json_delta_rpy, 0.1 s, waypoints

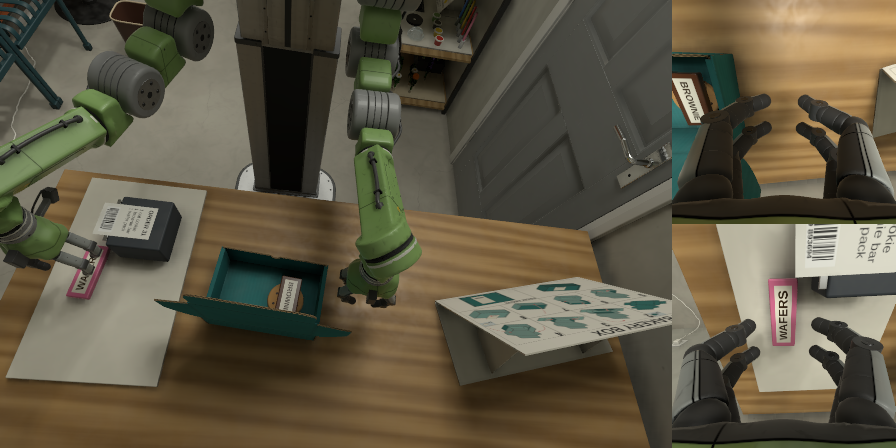R 543 -363 919, 0 1 -100, 3 100 1, 61, tips 18 -39 146, 18 39 146, -18 39 146, -18 -39 146. L 560 232 934, 1 7 -100, 8 99 7, 29, tips 18 23 146, 18 -22 146, -18 -23 147, -18 23 146. Base. Camera 756 87 1637, -44 10 -89, -5 99 13

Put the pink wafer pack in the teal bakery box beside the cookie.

{"right": {"position": {"x": -0.1, "y": -3.6, "z": -17.0}, "rotation": {"roll": -0.5, "pitch": -0.1, "yaw": 0.0}, "thumb": {"thumb_x": 0.0, "thumb_y": -0.2, "thumb_z": 0.0}, "index": {"index_x": 0.0, "index_y": -0.1, "index_z": 0.0}, "middle": {"middle_x": 0.0, "middle_y": 0.3, "middle_z": 0.0}}, "left": {"position": {"x": 0.0, "y": 0.3, "z": -0.2}, "rotation": {"roll": -0.6, "pitch": -0.1, "yaw": 0.0}, "grip": 0.22, "thumb": {"thumb_x": 0.0, "thumb_y": -0.7, "thumb_z": -0.1}, "index": {"index_x": 0.0, "index_y": 0.2, "index_z": -0.1}, "middle": {"middle_x": 0.0, "middle_y": -0.1, "middle_z": -0.1}, "ring": {"ring_x": 0.0, "ring_y": 0.1, "ring_z": -0.1}}, "base": {"forward": -0.8, "left": -0.6, "turn_left": 0.0}}
